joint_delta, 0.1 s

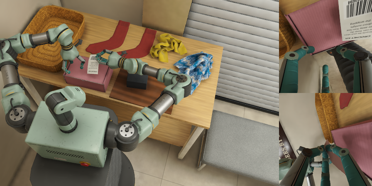R joints 84 38 -102 106 -63 3 4, 541 37 988, 31 91 -27, -71 3 -70, 0, tips 0 -6 147, 7 5 147, -6 4 146. L joints 93 38 -87 105 -117 114 -54, 461 162 968, -11 -6 -99, 11 -99 5, 67, tips 0 42 147, 36 -21 147, -36 -21 146. Torso joints 342. Base. Camera -284 -287 2128, 49 5 -87, 16 -99 4

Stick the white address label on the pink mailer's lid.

R618418323532636302516500t500508496i489493494m508494495 L510506499503510504471491t500495500i495503500m504503500 T498 B500500500
